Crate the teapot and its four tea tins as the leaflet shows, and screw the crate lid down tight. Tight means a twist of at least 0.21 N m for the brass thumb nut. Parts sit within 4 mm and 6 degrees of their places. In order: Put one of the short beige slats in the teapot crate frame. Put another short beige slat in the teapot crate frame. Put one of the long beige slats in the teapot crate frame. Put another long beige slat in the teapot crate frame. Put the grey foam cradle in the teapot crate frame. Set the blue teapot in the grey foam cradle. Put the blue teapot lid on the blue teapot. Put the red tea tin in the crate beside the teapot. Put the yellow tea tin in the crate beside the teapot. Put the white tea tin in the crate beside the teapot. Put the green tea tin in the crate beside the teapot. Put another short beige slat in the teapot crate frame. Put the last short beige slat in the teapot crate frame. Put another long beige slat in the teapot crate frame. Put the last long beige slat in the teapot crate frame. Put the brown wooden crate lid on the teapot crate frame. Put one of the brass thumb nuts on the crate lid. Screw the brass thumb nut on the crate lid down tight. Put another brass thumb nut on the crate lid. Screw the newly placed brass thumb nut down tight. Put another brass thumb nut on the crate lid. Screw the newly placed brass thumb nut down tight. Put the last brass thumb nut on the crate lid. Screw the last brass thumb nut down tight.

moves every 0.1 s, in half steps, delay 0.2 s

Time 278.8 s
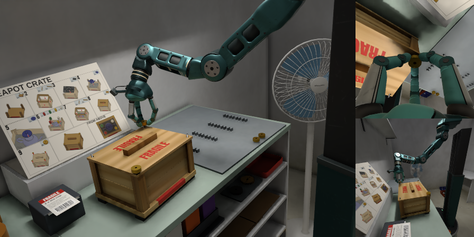C522 R457608522499600501561500580021t500482651i516509651m483510651e526558504

R500508500t499524485i469488480m534478472
R500508500500504500500t499524486i469488480m534478472
R500506500500528500500t499524486i469488480m534478472
R500502502500552500500t499524486i469488480m534478472
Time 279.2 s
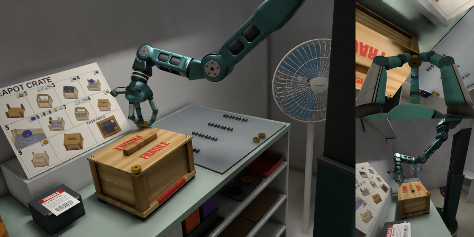C522 R457609522499600501561500579021t500482651i516509651m483510651e526559504

R500502502500566500500t499524486i469488480m534478472
R500502502502570500500t499524486i469488480m534478472
R500502502501568502500t499524486i469488480m534478472
R500502502500568502500t499524486i469488480m534478472
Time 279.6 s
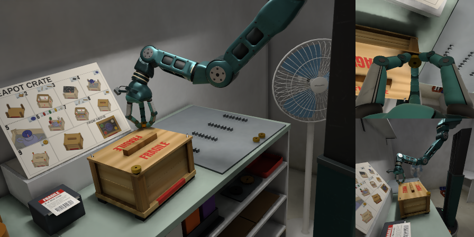C522 R457609522500600501589500546021t500482651i516509651m483510651e530565500

R500502502500568500500t499524486i469489480m534478472
R500502502502564500500t499524486i469489480m534478472
R500502502502542500500t498524486i469489480m534478472
Rt498524486i469489480m534478472
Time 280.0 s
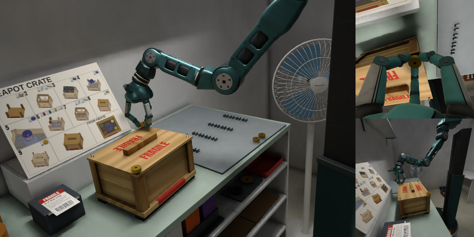C522 R457609522500600501600500499021t500483651i516509651m483510651e533568495

Rt498524486i469489480m534478472
Rt498524486i469489480m534478472
Rt499519490i477490487m527482481
Rt500507497i491497496m510493495
Rt500499500i501500500m500500501
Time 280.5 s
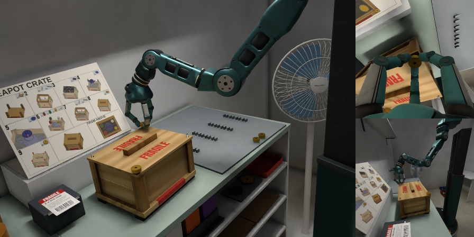C522 R457609522500600502600500492024t500481651i517510652m481511652e533569494

Rt500499500m499500500
Rt500498500i501501500m499500500
Ri501501499m499501499
Rt500494500i506503500m496502499
R498500500t500492501i508504501m493504500
Rt500492501m493504500
Rm496502501
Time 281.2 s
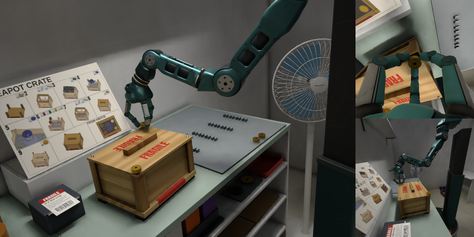C522 R457609522500600502600500492031t500477651i521512651m478512652e533569494

R504500499
R517498498498500500500
R530496497t500499500
R523496497498500500500
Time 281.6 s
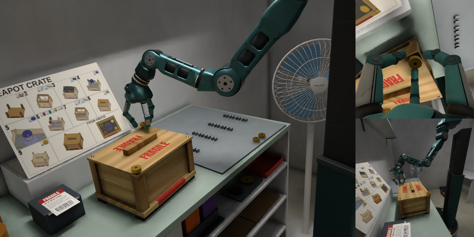C522 R458609522500600502600500492043t500470652i525515652m473515653e534569494

hold
hold
Rt500505499
R504500499
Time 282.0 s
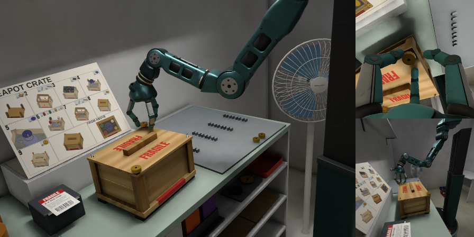C522 R461609522500600501600500492046t500466653i525515652m473515653e536571494

R506500510t500506499
R510502521
R519500523t500507499
R531500517t500507498
R538500505
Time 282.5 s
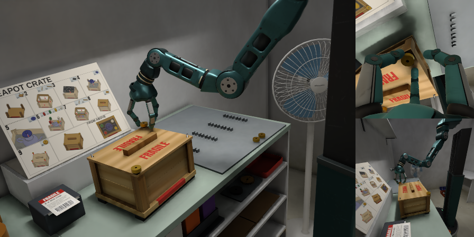C522 R462609524500600501600500492045t500467653i525515652m473515653e537571495

R539500491t500507498
R531500474
R517502463
R499502461t500498501
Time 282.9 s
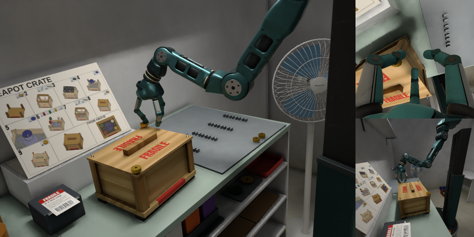C522 R469609524500600501600500492041t500474651i525515652m473515653e542574494

R485502466t500496501
R472500477t500495501
R463500489t500494501
R464500506t500493502
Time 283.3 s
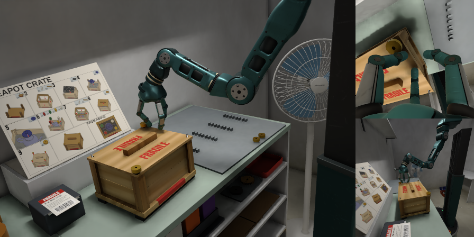C522 R468609517500600501600500492040t500475651i525515652m473515653e542575491

R469500517t500493502
R479500528t500493502
R489500537
R501500539
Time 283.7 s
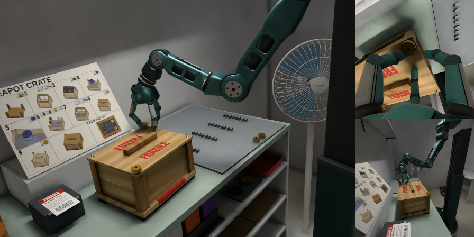C522 R462609517500600501600500493044t500469653i525515652m473515653e537572493

R510500535t500501500
R519500525t500503499
R527498515t500504499
R533500501t500504499
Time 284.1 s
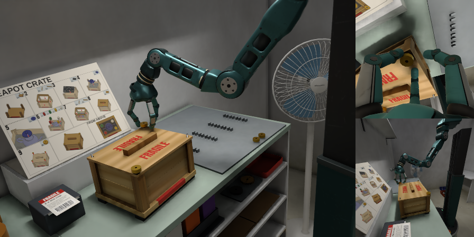C522 R462609525500600501600500492047t500464654i525515652m473515653e537571495

R535500490t500505499
R530500476t500506498
R519502461t500507498
R501502453
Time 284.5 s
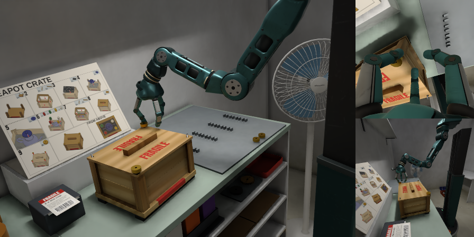C522 R469609525500600501600500492046t500467653i525515652m473515653e542574494

R483502457
R469500472t500498501
R463500489t500497501
R466502506t500497501
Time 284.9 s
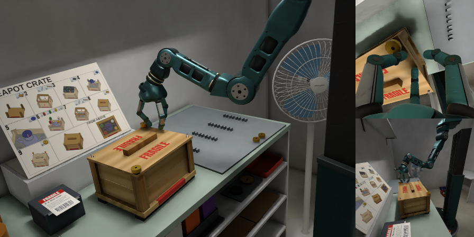C522 R468609517500600501600500492041t500474651i525515652m473515653e542575491

R471500518t500495502
R482500527t500494502
R491500537t500494502
R501502539
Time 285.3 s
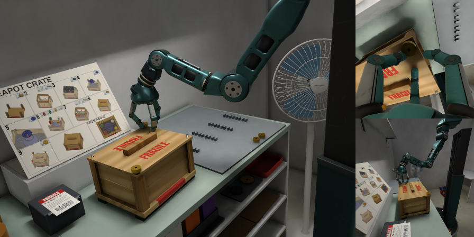C522 R462609517500600500600500493042t500472652i525515652m473515653e537572492

R510502537
R520500527
R531498517t500504499
R534498502
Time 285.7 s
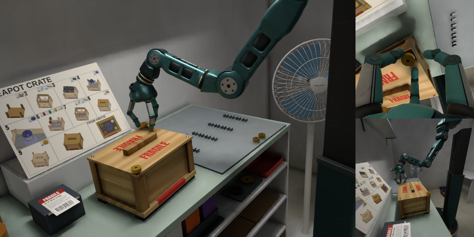C522 R462609524500600501600500492046t500466654i525515652m473515653e537571495

R535502490t500505498
R528502476t500505498
R519502463
R500500455
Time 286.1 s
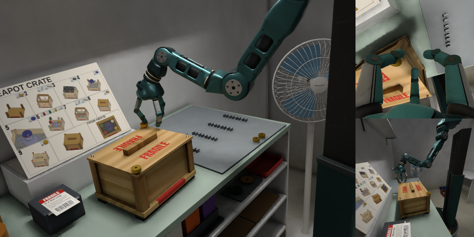C522 R469609525500600501600500492045t500468653i525515652m473515653e542574494

R485500458
R470502470t500497501
R462502487t500496502
R464500506t500496502
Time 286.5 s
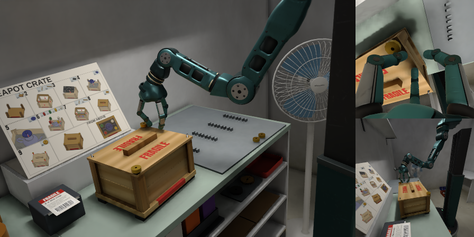C522 R469609517500600501600500492042t500473651i525515652m473515653e542575491

R469500519t500494502
R479500528
R490500533t500495501
R498500524
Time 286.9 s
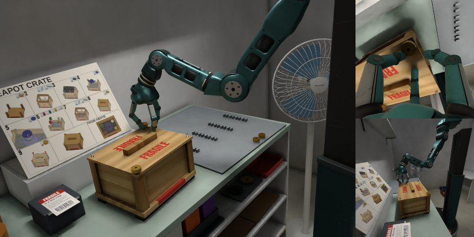C522 R462609517500600500600500493043t500470652i525515652m473515653e537572493

R503500515
Rt500502500
Rt500503500
Rt500504499
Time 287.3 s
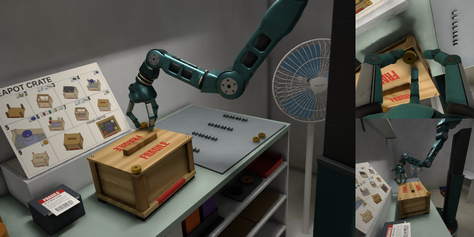C522 R461609521500600501600500493047t500466653i525515652m473515653e536571494

R503500503t500505499
R506500512t500506498
R511500523t500506498
R521500525t500507498
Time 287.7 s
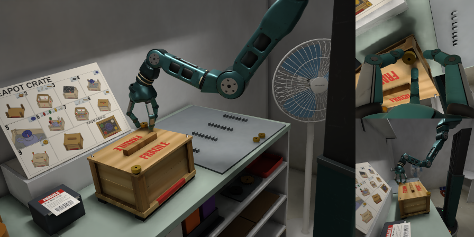C522 R461609522500600501600500493046t500466653i525515652m473515653e536571494

R530500519t500507498
R538500505t500507498
R539500491t500507498
R533500475
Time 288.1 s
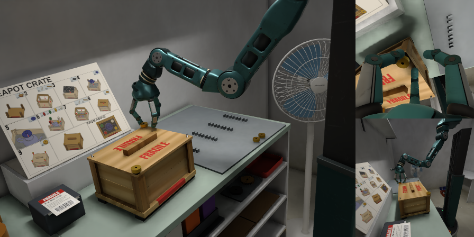C522 R466609526500600501600500492044t500469653i525515652m473515653e539572495

R519502463
R501502459
R486500464t500497501
R472500477t500495502
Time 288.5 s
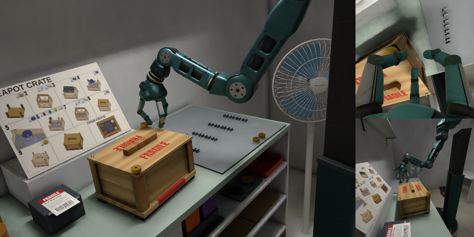C522 R470609521500600501600500492040t500475651i525515652m473515653e543575492

R465500490
R466500506t500494502
R469500519t500493502
R479500528
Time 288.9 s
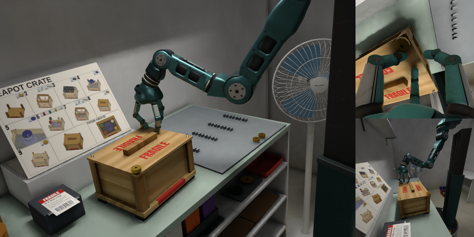C522 R465609516500600501600500492041t500474652i525515652m473515653e539573491

R492500535t500495501
R502502537
R510500535
R521498525t500503499
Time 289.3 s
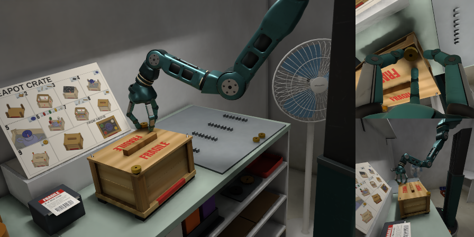C522 R461609521500600501600500493047t500465654i525515652m473515653e536571494

R529500515
R534500502t500504499
R533500489t500505499
R528500476t500506499
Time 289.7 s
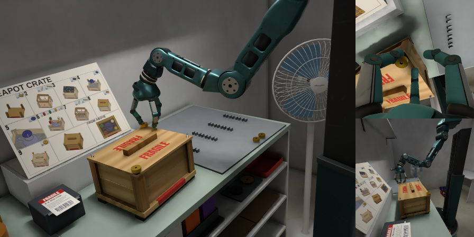C522 R466609526500600501600500492047t500465653i525515652m473515653e540573495

R519502463t500506498
R503502453t500503499
R486502456
R470500470t500498501
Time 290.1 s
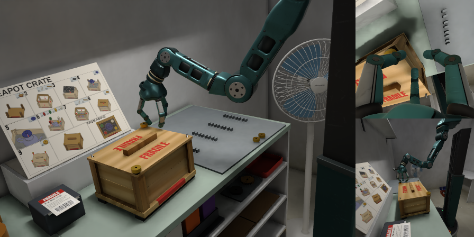C522 R470609522500600501600500491042t500473651i525515652m473515653e543575492

R461500489t500497501
R463500508
R471500518t500495502
R483500527
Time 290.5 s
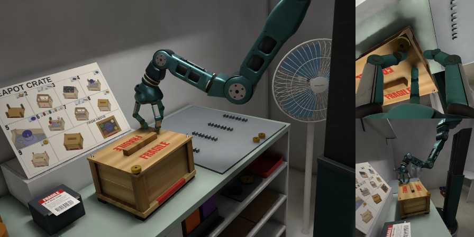C522 R464609516501600501600500492041t500474651i525515652m473515653e539573491

R492500535t500495501
R502500537t500498500
R510500537
R520500527t500503499
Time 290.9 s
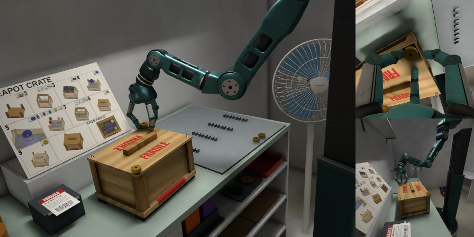C522 R461609521500600501600500493046t500466653i525515652m473515653e536571494

R529500517t500504499
R534500502
R535500490t500505499
R528500476
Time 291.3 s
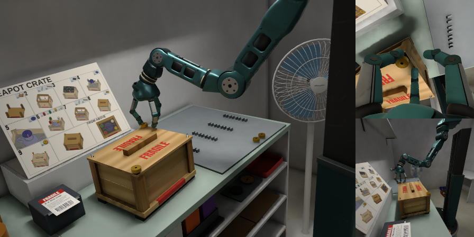C522 R465609526500600501600500492046t500467653i525515652m473515653e539572495

R519500463t500505499
R502500455
R485502458
R469502472t500498501
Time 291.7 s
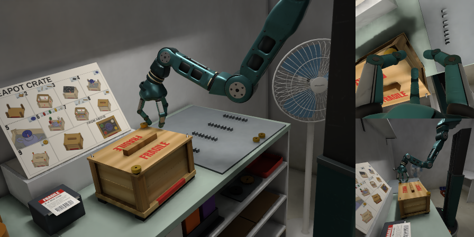C522 R470609520500600501600500492042t500473652i525515652m473515653e543575492

R461502489t500496501
R464500506
R471500518t500495501
R481498528t500495501
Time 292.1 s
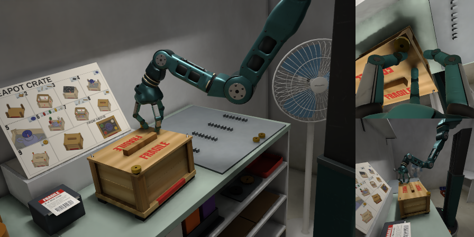C522 R465609516500600501600500492041t500474651i525515652m473515653e539573491

R492498533t500495501
R498500526t500498501
hold
Rt500502500
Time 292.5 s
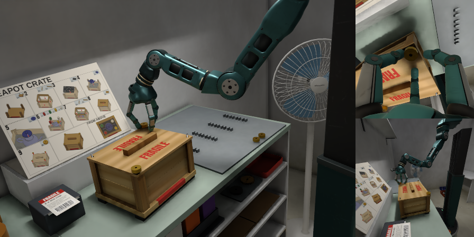C522 R461609521500600501600500493046t500466653i525515652m473515653e536571494

Rt500504499
R504500501t500505499
R506500512t500506499
R511500523t500507498
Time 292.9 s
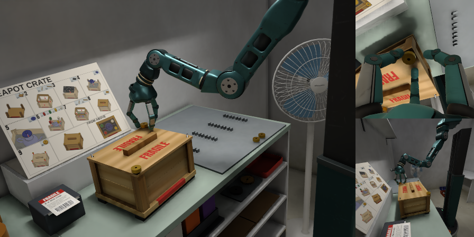C522 R461609521500600501600500492047t500465654i525515652m473515653e536571494

R521500525t500507498
R531500517
R536500504t500507498
R537500490
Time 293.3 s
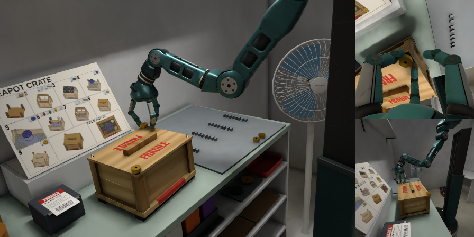C522 R463609526500600501600500492045t500468653i525515652m473515653e538572496

R531500474
R519500463
R501500461
R486500464t500498500
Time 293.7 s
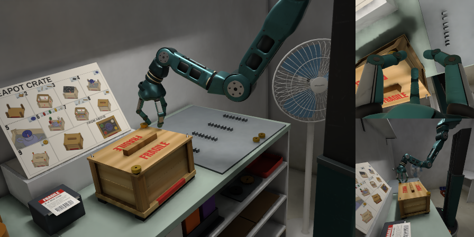C522 R470609523500600501600500492041t500474651i525515652m473515653e543575493

R472500477t500496501
R465500490t500495502
R466500504t500494502
R469500517t500492502
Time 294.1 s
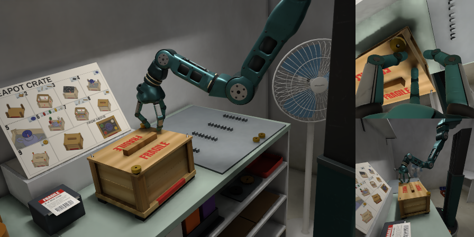C522 R467609516500600501600500492040t500475651i525515652m473515653e540574491

R479500528t500493502
R489500537t500495501
R502500537t500498501
R510500535
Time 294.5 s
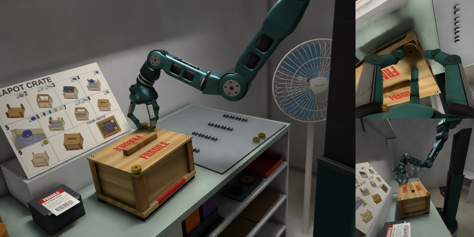C522 R461609520500600501600500493046t500466653i525515652m473515653e536571493

R521500525t500502500
R527498518t500504499
R519500515t500504499
R505500513t500505499
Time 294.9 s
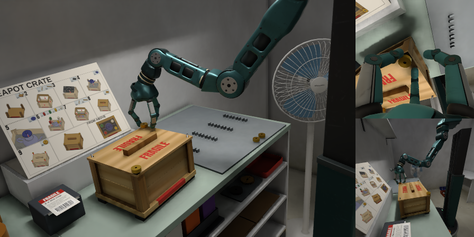C522 R464609526500600501600500492047t500465654i525515652m473515653e538572496

R480500506t500503499
R463500493
R461500474
R469500464500494500500
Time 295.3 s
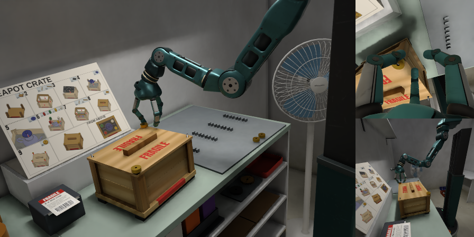C522 R463609527500600501600500492044t500470653i525515652m473515653e536570497

R482498471500462500500
R494500488500426500500
R502500500500408502500
R501500504498404501500
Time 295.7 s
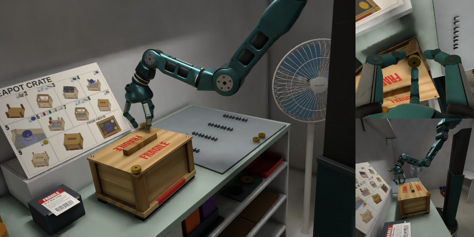C522 R457609521501600501599499511044t500470652i525515652m473515653e532567497

R500500502498404500500
R498498501498404500500
R498498500500404500500
R500498500500406500500
